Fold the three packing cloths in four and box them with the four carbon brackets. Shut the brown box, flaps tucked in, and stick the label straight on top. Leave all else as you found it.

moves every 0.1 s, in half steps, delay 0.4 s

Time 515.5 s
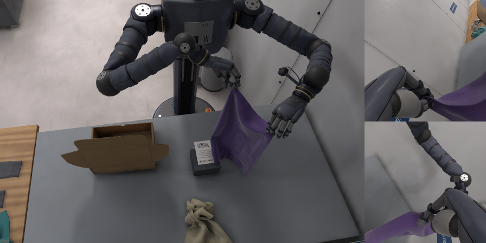C561 R546692396531583453595478522000t510564616i521544623m503572627r487568622l472583610e439693396 L580694350480588456573543553000t519458625i523447626m507454625r487453622l472451609e645696444

R499504511 L486496502500508491500e492486489
R499502506502498501500 L493498501500506496500
hold
L500502500500500500500
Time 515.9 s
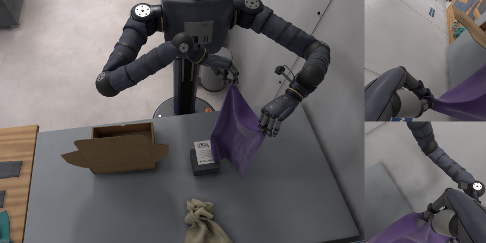C561 R545694401532585458594477526000t510564616i521544623m503572627r487568622l472583610e439694397 L574693351487589457586531540000t519458625i523447626m507454625r487453622l472451609e641692438

L500500500
hold
hold
hold
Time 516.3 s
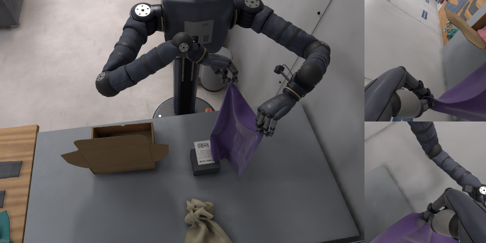C561 R545695402532585459594478527000t510564616i521544623m503572627r487568622l472583610e438694397 L572693351490590457589527536000t519458625i523447626m507454625r487453622l472451609e640691436

hold
hold
hold
hold
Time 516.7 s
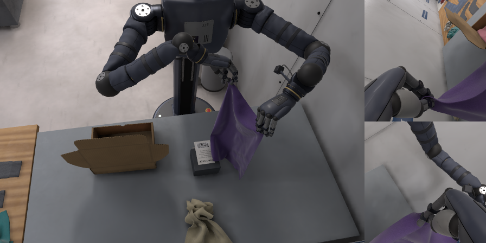C561 R545695402532586459594478527000t510564616i521544623m503572627r487568622l472583610e438694397 L572693351490590457589528536000t519458625i523447626m507454625r487453622l472451609e640691436

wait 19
R504496502498500499500 L502496501
R505494503 L506494501
R508490506496500498500 L512490499
R510486507 L514488498501500503500
